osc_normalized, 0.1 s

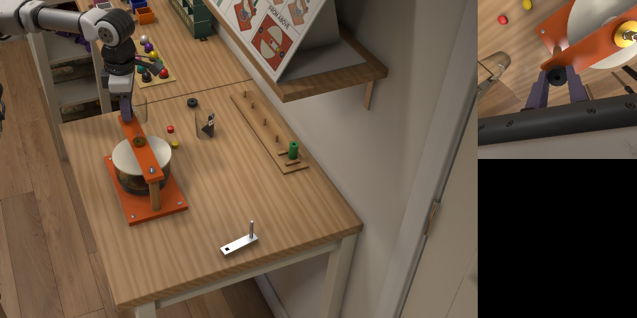R 565 103 150, 0 0 -100, -34 -94 0, 27. Base. Camera 344 -1037 1028, 30 68 -67, 92 -40 2

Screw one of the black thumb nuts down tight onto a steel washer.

[0.000, 0.000, 0.000, 0.000, -0.001, -0.065, 0.24, 0.000, 0.000, 0.000]
